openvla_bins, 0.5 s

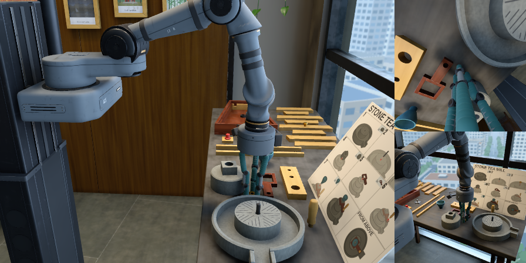R 159 176 997, 0 93 37, -30 35 -89, 20. Base. Camera 545, 0 -93 -37

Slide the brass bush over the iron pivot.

127 97 100 128 128 128 29 128 128 128
